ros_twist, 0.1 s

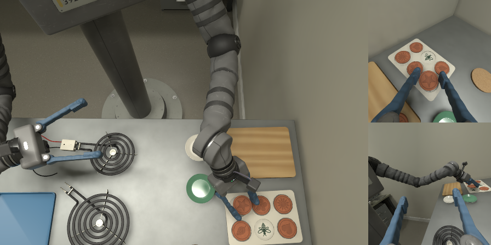R 406 -135 228, 7 100 -7, 99 -8 -13, 124. L 744 157 56, 68 15 -72, 21 -98 -1, 52. Camera 683 -4 826, -30 14 -94, 43 90 0

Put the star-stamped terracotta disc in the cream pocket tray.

right_twist: {linear: {x: 0.000, y: 0.000, z: 0.000}, angular: {x: 0.00, y: 0.00, z: 0.00}}
right_gripper: {position: 0.124}
left_twist: {linear: {x: 0.000, y: -0.002, z: -0.025}, angular: {x: 0.00, y: 0.00, z: 0.00}}
left_gripper: {position: 0.048}
